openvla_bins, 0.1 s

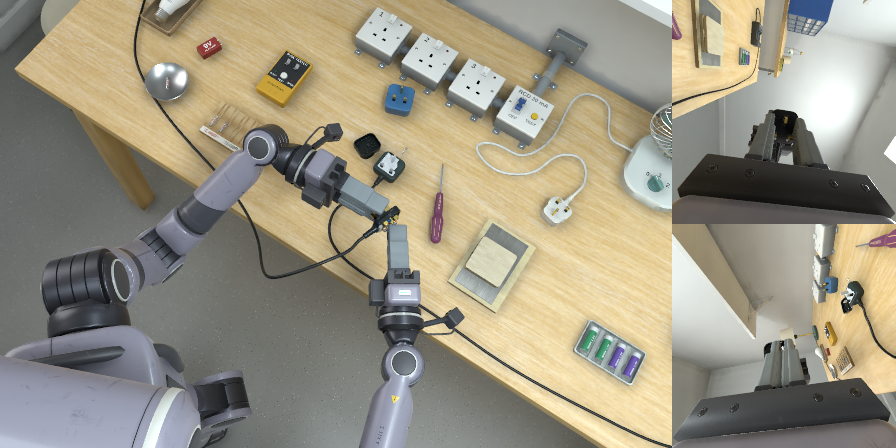R 96 16 1107, -1 -94 34, -7 34 94, 5. L 66 -24 1106, 86 50 -12, 6 -34 -94, 27. Camera 1248, 4 -34 -94

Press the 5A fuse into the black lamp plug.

128 128 128 128 128 128 0 128 128 128 128 128 128 3
